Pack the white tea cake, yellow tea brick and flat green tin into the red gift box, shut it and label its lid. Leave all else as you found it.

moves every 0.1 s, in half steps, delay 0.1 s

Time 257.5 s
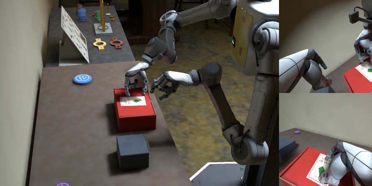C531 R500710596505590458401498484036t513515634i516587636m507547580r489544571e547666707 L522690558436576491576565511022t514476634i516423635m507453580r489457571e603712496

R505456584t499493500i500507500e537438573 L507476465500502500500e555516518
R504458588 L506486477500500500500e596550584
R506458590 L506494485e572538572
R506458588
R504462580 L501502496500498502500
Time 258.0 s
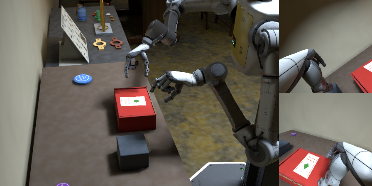C531 R501698619505590457401498484050t511506634i516596636m507547580r489544571e558649727 L524685548436577492576564510038t512486634i516412635m507453580r489457571e618716501

R503466569
R504474550 L500500498
R505482530
R503492513
hold
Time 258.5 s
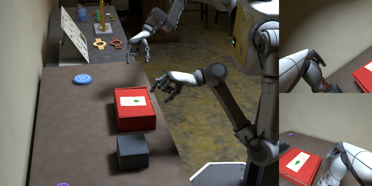C531 R501690636505590457401498484050t511506634i516596636m507547580r489544571e569635737 L523685548436576491576565511038t512487634i516412635m507453580r489457571e619716502

hold
hold
hold
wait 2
R503498497
hold
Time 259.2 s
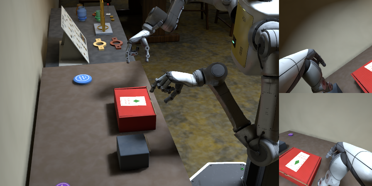C531 R501690636505590458401498484050t511506634i516596636m507547580r489544571e569634737 L523685548436576491576565511038t512487634i516412635m507453580r489457571e619716502

hold
hold
hold
hold
hold
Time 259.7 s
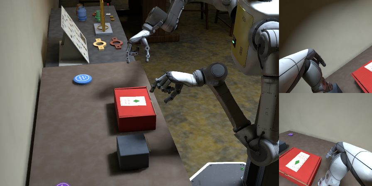C531 R501690636505590458401498484050t511506634i516596636m507547580r489544571e569634737 L523685548436576491576565511038t512487634i516412635m507453580r489457571e619716502

hold
hold
hold
hold
hold
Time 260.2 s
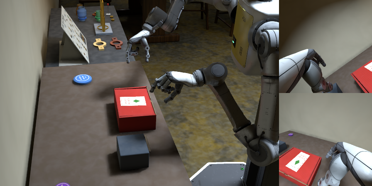C531 R501690636505590458401498484050t511506634i516596636m507547580r489544571e569634737 L523685548436576491576565511038t512487634i516412635m507453580r489457571e619716502

done
